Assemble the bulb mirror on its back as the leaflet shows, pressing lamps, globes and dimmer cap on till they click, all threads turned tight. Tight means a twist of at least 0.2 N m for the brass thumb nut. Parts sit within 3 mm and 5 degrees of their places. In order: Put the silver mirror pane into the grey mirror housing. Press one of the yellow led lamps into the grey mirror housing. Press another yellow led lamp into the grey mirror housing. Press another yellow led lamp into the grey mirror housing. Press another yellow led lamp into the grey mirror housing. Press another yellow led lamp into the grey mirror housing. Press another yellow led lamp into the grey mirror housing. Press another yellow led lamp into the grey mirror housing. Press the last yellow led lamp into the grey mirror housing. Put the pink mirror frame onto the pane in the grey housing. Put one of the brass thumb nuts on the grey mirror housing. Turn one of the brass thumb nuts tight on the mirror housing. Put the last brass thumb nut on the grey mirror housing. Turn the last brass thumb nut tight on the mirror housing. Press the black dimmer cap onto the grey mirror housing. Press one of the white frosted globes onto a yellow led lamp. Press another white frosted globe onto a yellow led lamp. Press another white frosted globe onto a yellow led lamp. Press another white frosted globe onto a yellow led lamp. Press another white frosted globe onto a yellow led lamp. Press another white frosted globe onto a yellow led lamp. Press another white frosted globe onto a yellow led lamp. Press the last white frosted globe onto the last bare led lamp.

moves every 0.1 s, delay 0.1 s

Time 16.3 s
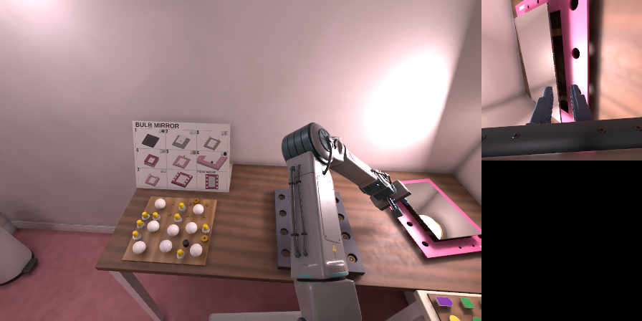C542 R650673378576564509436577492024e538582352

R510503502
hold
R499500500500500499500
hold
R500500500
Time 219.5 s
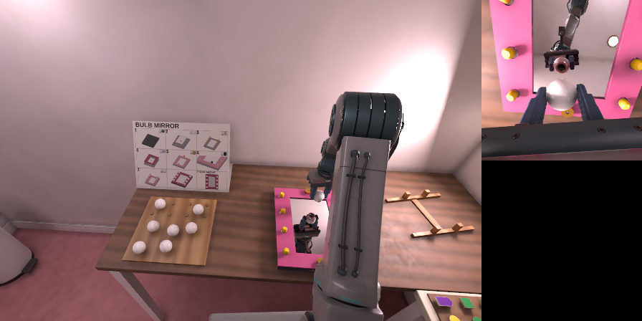C542 R576673390499600499401499490041e551552331

R550494520
R547495519
R530497512
R511498504
hold
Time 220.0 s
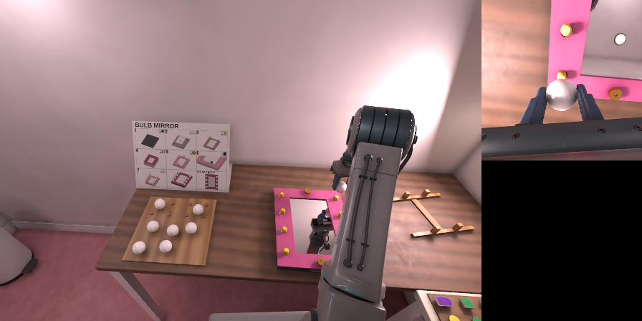C542 R597671398500600499401500490041e562561335

R499500500
hold
hold
hold
R499500500
hold
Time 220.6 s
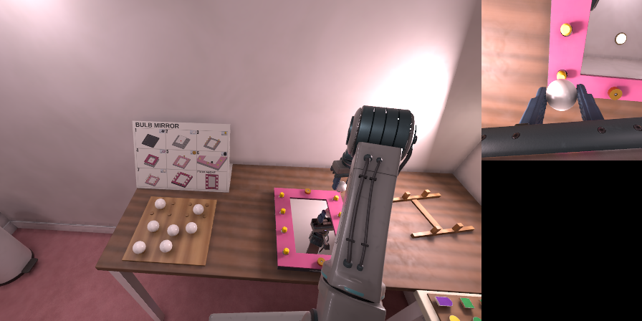C542 R597671398500600499401500490041e563561335

hold
hold
R500511500
R501522500
R501524500
R500518500
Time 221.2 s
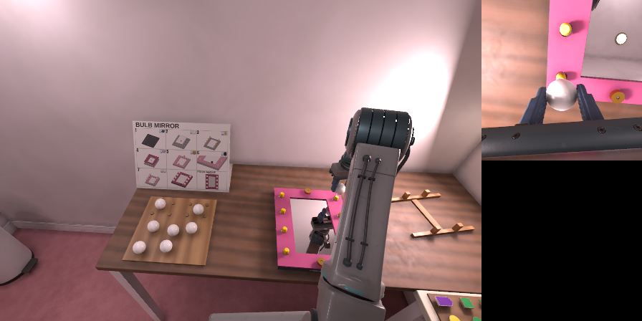C542 R597675398500600499401500490041e563563337

R500514500
R500514500
R500513500
R499511500
R500511500
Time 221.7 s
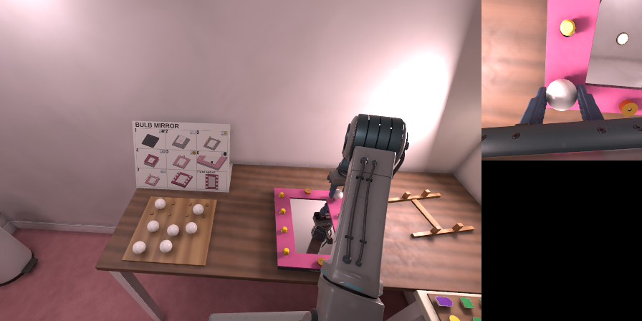C542 R597684398500600499401500490041e565568339

R501511500
R500512500
R501510500
R501505500
R500499500e495499501
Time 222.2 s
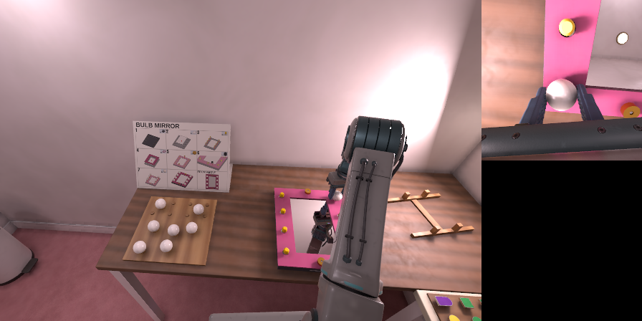C542 R597686399500600500401500490041e566569341

R500498500
hold
hold
R501498500500500499513
hold
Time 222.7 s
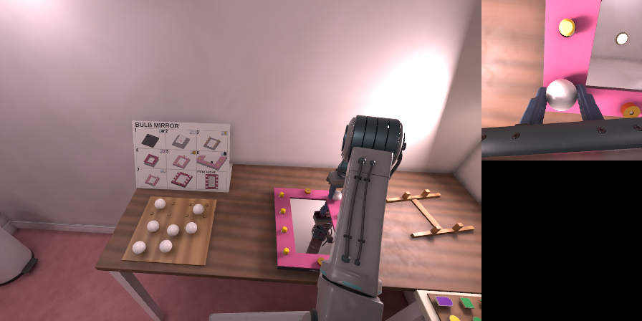C542 R597685398500600499401500490041e564569340

hold
R500500500500500500500
R499490500
R496473499
R484469498
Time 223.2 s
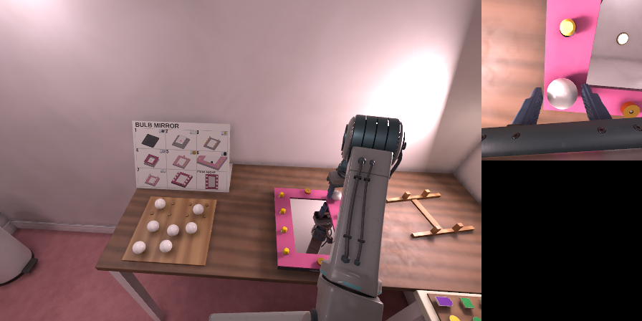C542 R597683398500600499401500490054e564568339

R464482496
R450495496
R445499496
R446499495
R446500495500500501500
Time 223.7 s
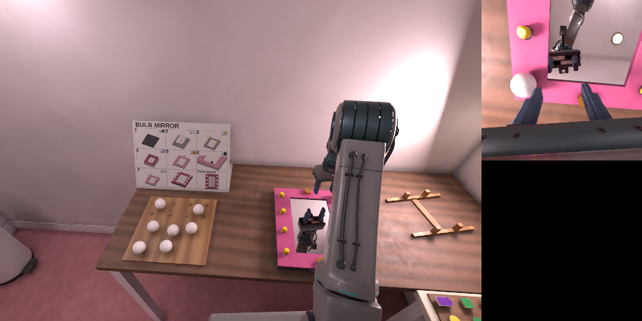C542 R581675397501600499401500490054e552558336

R446500495
R445501495
R445500495
R446500495
R446501495
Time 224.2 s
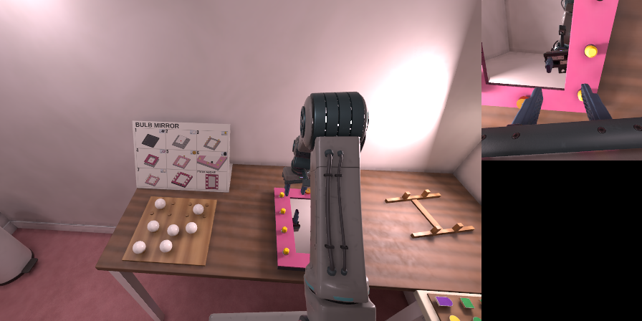C542 R549675394500600500401500490054e537553334

R446502495
R445502495
R446501495
R446502495
R446503496500500501500
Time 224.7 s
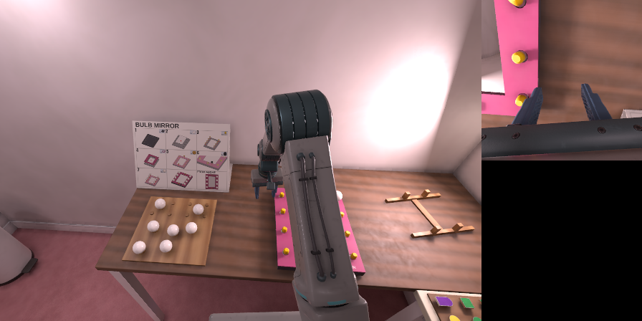C542 R523676391500600499401500490054e521552331

R445503496
R446503495e468507495
R446504494
R446504495
R446504495
